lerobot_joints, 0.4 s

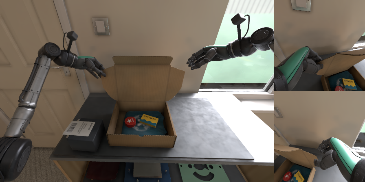R joints 92 51 -66 71 106 -56 28, 669 -207 1109, 0 71 -70, 100 2 3, 34, tips 15 22 124, 21 72 125, 4 71 126, -12 72 121, -28 74 110. L joints 61 26 -10 77 60 -80 28, 667 200 1060, 2 -69 -72, -100 -3 0, 0, tips 15 -39 124, 21 -52 125, 4 -52 125, -12 -51 122, -28 -49 109. Torso joints 231. Base. Camera 155 6 1301, 83 6 -55, 6 -100 -1
{"right_j1.pos": 92.2, "right_j2.pos": 50.7, "right_j3.pos": -65.7, "right_j4.pos": 71.4, "right_j5.pos": 105.6, "right_j6.pos": -55.9, "right_j7.pos": 28.2, "right_grip.pos": 36, "right_thumb_x.pos": 15.4, "right_thumb_y.pos": 22.2, "right_thumb_z.pos": 124.2, "right_index_x.pos": 20.8, "right_index_y.pos": 71.6, "right_index_z.pos": 124.8, "right_middle_x.pos": 4.3, "right_middle_y.pos": 71.3, "right_middle_z.pos": 125.5, "right_ring_x.pos": -12.2, "right_ring_y.pos": 71.9, "right_ring_z.pos": 121.1, "right_little_x.pos": -27.9, "right_little_y.pos": 73.9, "right_little_z.pos": 109.5, "left_j1.pos": 61.4, "left_j2.pos": 26.1, "left_j3.pos": -9.8, "left_j4.pos": 76.6, "left_j5.pos": 60.1, "left_j6.pos": -80.0, "left_j7.pos": 28.2, "left_grip.pos": 0, "left_thumb_x.pos": 15.2, "left_thumb_y.pos": -39.2, "left_thumb_z.pos": 124.3, "left_index_x.pos": 20.9, "left_index_y.pos": -52.1, "left_index_z.pos": 125.1, "left_middle_x.pos": 4.3, "left_middle_y.pos": -52.0, "left_middle_z.pos": 125.0, "left_ring_x.pos": -12.5, "left_ring_y.pos": -50.7, "left_ring_z.pos": 121.6, "left_little_x.pos": -27.9, "left_little_y.pos": -49.4, "left_little_z.pos": 109.0, "t1.pos": 230.5, "forward.pos": 0.0, "left.pos": 0.0, "turn_left.pos": 0.0}

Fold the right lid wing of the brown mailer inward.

{"right_j1.pos": 91.2, "right_j2.pos": 48.1, "right_j3.pos": -66.9, "right_j4.pos": 70.2, "right_j5.pos": 103.6, "right_j6.pos": -55.1, "right_j7.pos": 30.1, "right_grip.pos": 36, "right_thumb_x.pos": 15.5, "right_thumb_y.pos": 22.2, "right_thumb_z.pos": 124.2, "right_index_x.pos": 20.8, "right_index_y.pos": 71.6, "right_index_z.pos": 124.9, "right_middle_x.pos": 4.2, "right_middle_y.pos": 71.3, "right_middle_z.pos": 125.5, "right_ring_x.pos": -11.9, "right_ring_y.pos": 72.7, "right_ring_z.pos": 120.7, "right_little_x.pos": -28.0, "right_little_y.pos": 74.0, "right_little_z.pos": 109.5, "left_j1.pos": 61.5, "left_j2.pos": 26.0, "left_j3.pos": -9.8, "left_j4.pos": 76.5, "left_j5.pos": 60.2, "left_j6.pos": -80.1, "left_j7.pos": 28.3, "left_grip.pos": 0, "left_thumb_x.pos": 17.2, "left_thumb_y.pos": -60.8, "left_thumb_z.pos": 115.5, "left_index_x.pos": 20.1, "left_index_y.pos": -42.1, "left_index_z.pos": 120.9, "left_middle_x.pos": 4.4, "left_middle_y.pos": -47.0, "left_middle_z.pos": 122.9, "left_ring_x.pos": -12.0, "left_ring_y.pos": -47.4, "left_ring_z.pos": 120.2, "left_little_x.pos": -27.8, "left_little_y.pos": -49.3, "left_little_z.pos": 109.0, "t1.pos": 230.6, "forward.pos": 0.0, "left.pos": 0.0, "turn_left.pos": 0.0}
